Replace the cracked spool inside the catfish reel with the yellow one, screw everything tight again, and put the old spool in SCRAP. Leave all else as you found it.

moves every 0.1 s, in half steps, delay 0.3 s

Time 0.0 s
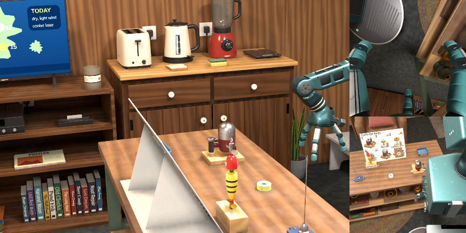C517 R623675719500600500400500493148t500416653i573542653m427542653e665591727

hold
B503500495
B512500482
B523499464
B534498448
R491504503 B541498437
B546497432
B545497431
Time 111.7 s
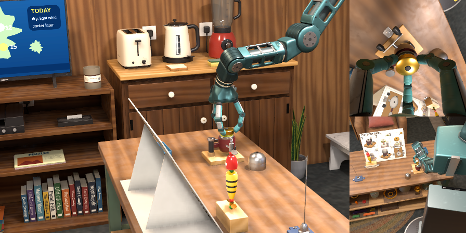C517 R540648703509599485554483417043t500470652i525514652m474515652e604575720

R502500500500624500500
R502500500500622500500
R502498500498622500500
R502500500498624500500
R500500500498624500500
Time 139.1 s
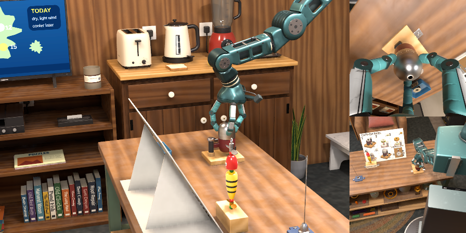C517 R540648703485598492413483453051t500467652i529517652m470517652e592565719

R498500500500622502500
R496500500500624502500
R496498502500624502500
R498498502500624502500
R498500502500624502500
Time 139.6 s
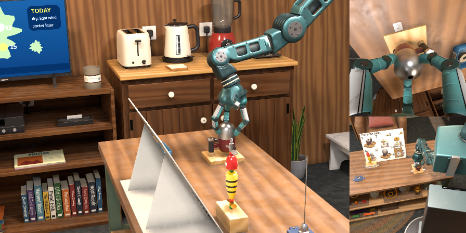C517 R540648702486598510418483555051t500467652i529517652m470517652e594568723

R498498504500620502500m521487491
R498498502500598502500
R500498502502574502500
R500498502502562502500m521487491
R500498502502560502500m520487491
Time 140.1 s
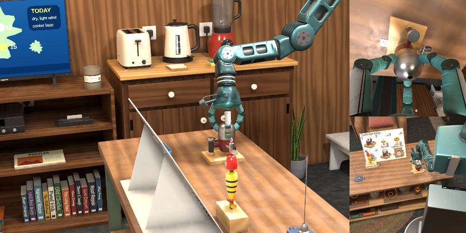C517 R540648702503599517511483598051t500466652i529517652m471517652e603576726

R500498502502560502500m520487491
R500498502502560502500m520487491
R500500504502562500500m520487491
R500500506502560500500m521486491
R504500504502540500500t500515495i478487491m522486491
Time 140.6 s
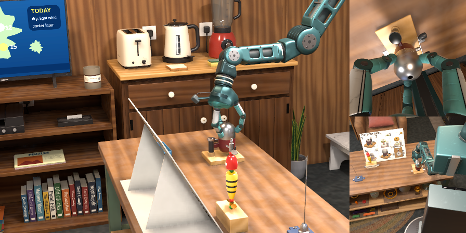C517 R539648702512599512563483576051t500467652i530517652m471517652e607579726

hold
hold
hold
Rt500508498i489494497m510493497
Rt500499500i499500500m501500500
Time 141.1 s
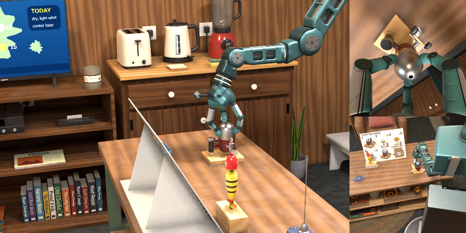C517 R539648702515599507586483548051t500467652i530517652m471517652e608580726

Ri501500500m499500500
R500500502502502500500t500499500i501501500m499501500
R500498502t500499500i502501500m499501500
R500492502t500498500i503501500m498501500
R500472502t500491500i507504500m492505500
R500446500t500484500i511507500m488507500
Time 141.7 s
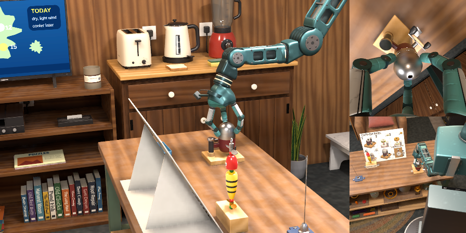C517 R539648702515599508586483548055t500464652i531518652m469518653e608580726

R502412500t500485500i512507500m487507500
R508392502500498500500t500491500
R530390510500490500500
R551404517502480498500
R557432519502478498500
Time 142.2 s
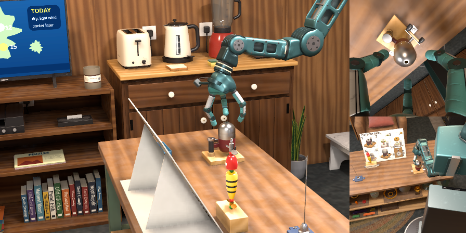C517 R540635703515599508586483548085t500448652i543525653m457525653e609580726

R547458515500480498500
R528482508
R510494503
hold
hold
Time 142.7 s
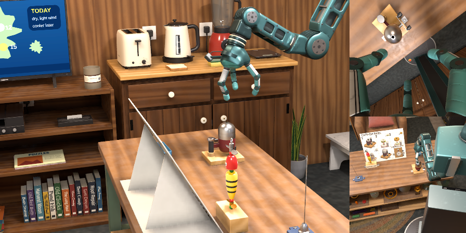C517 R551616706513599510578484560089t500447652i546526652m454526653e615583728

hold
hold
hold
hold
hold
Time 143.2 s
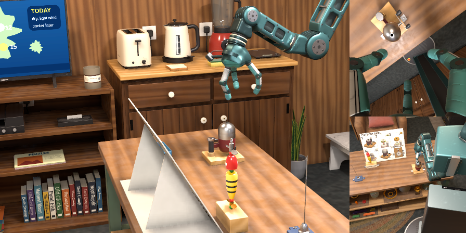C517 R551616706513599510578483560089t500447652i546526652m454526653e615584728

hold
hold
hold
hold
hold
hold
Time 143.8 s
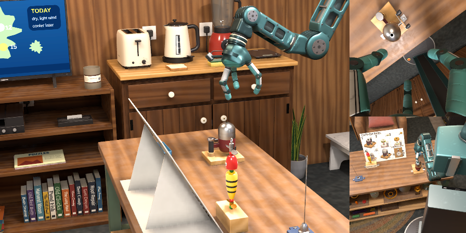C517 R551616706514599510578483560089t500447652i546526652m454526653e615584728

hold
hold
hold
hold
